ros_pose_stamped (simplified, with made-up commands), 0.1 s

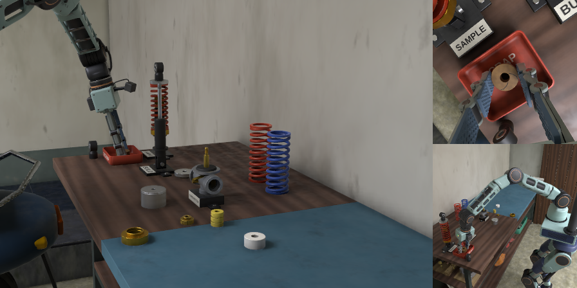R 529 421 35, 25 -8 -97, -33 -94 -1, 39. Base. Camera 173 -1177 441, 37 90 -24, 93 -37 1
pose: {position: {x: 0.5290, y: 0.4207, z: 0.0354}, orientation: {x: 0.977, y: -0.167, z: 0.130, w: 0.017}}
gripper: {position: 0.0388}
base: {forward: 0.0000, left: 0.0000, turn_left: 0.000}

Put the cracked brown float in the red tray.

pose: {position: {x: 0.5291, y: 0.4213, z: 0.0298}, orientation: {x: 0.977, y: -0.167, z: 0.130, w: 0.016}}
gripper: {position: 0.0372}
